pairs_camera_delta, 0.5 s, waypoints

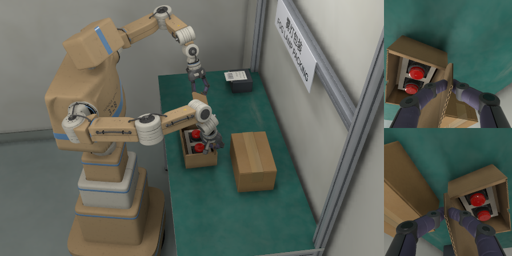R 94 79 1884, 15 41 90, -94 -23 27, 0, tips 0 -8 146, 0 6 146. L 51 -153 2125, 25 88 41, 81 -42 40, 0, tips 0 8 145, 0 -7 146. Base. Camera 2340, -1 -72 -69

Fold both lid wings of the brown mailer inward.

R: position x=-35 y=-7 z=+14 rotation rx=+2.0 ry=+12.6 rz=+14.1 thumb thumb_x=+0 thumb_y=+15 thumb_z=-8 index index_x=+0 index_y=-23 index_z=-12 | L: position x=-30 y=+18 z=-11 rotation rx=-2.3 ry=-14.1 rz=-12.4 thumb thumb_x=+0 thumb_y=-15 thumb_z=-7 index index_x=+0 index_y=+22 index_z=-12 | base forward=+0 left=+0 turn_left=+0.0
